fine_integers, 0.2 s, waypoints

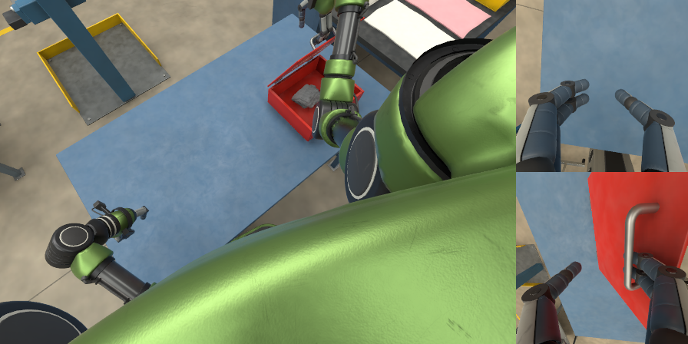R 620 -507 302, 12 1 -99, -97 -20 -12, 60, tips 0 -39 146, 12 39 147, -12 38 147. L 358 270 102, 17 6 -98, 32 -95 0, 37, tips 0 28 145, 12 -26 146, -12 -26 146. Base. Camera 82 -27 852, 31 -16 -94, -47 -88 0
62003,-50749,30151,-23637,19348,-1251,6011,0,-3876,14576,1152,3860,14651,-1151,3831,14672,35803,27016,10231,-30580,-5081,-2748,3668,0,2762,14543,1152,-2649,14640,-1152,-2582,14629,0,0,0

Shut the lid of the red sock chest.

56115,-51831,27462,-22343,18315,-2938,5994,0,-3858,14584,1152,3831,14648,-1151,3814,14669,35824,27023,10220,-30591,-5084,-2744,3633,0,2774,14546,1152,-2658,14621,-1152,-2572,14635,-4,0,2
